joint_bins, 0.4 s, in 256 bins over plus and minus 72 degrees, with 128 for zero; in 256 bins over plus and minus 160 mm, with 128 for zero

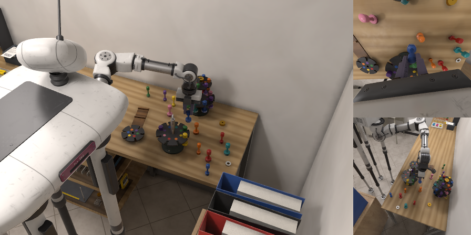R joints -32 105 94 103 -104 -83 -85, 709 -169 156, -1 0 -100, 27 -96 0, 21. Torso joints 687. Base. Camera -402 -706 1256, 65 35 -68, 48 -88 0

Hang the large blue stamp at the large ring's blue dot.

101 125 132 145 126 138 92 25 127 128 128 128
